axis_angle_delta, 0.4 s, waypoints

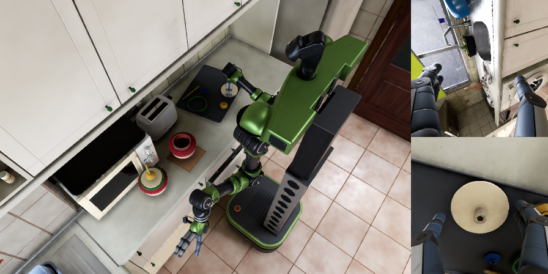R 569 -296 936, 0 0 -100, -52 85 0, 126, tips 0 -72 145, 12 71 147, -12 71 147. L 66 669 1102, -23 91 -33, -24 -39 -89, 126, tips 0 75 145, 12 -74 147, -12 -74 147. Base. Camera -185 769 2382, 37 -39 -84, -77 -63 -5

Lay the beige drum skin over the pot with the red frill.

right position: 0.0 0.1 -1.4; rotation: 0.25 -0.09 0.96 0.9; gripper: 12.6; thumb: 0.0 0.0 0.0; index: 0.0 0.0 0.0; middle: 0.0 0.0 0.0
left position: 0.0 0.0 0.0; rotation: 0.90 -0.31 0.29 0.1
base: 0.0 0.0 0.1
